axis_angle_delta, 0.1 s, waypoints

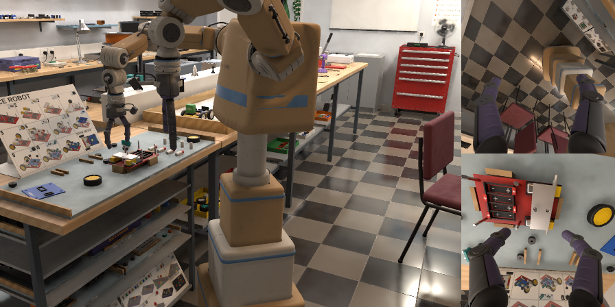R 433 -284 112, 1 1 -100, 60 80 2, 88, tips 0 -55 147, 0 49 147. L 304 312 299, 0 0 -100, 0 -100 0, 126, tips 0 75 146, 0 -74 147. Base. Camera 407 1311 588, -23 -92 -32, -97 24 2

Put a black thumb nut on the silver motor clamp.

right position: 0.9 -1.0 -0.5; rotation: 0.03 0.08 1.00 4.4; gripper: 5.9; thumb: 0.0 1.3 0.0; index: 0.0 -1.9 0.0
left position: 0.0 0.1 0.0; rotation: 0.15 -0.99 0.00 0.1
base: -0.1 0.0 0.0
